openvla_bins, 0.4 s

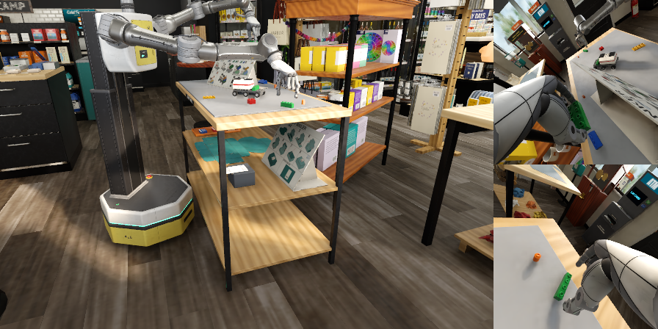R 182 -317 1410, 1 92 39, 73 26 -63, 51, tips 11 5 134, 17 97 135, 7 47 80, -11 44 71. L 38 -795 2022, 2 92 38, -45 -33 83, 37, tips 13 -15 134, 17 -89 135, 7 -48 68, -11 -46 60. Base. Camera 1167, -2 -92 -38

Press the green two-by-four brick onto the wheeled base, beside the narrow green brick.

129 132 130 128 131 129 126 128 128 128 128 128 128 128 128 128 128 128 128 116 136 46 130 154 139 54 128 128 128 128 128 128 128 128 128 128 128 128 128 128 128
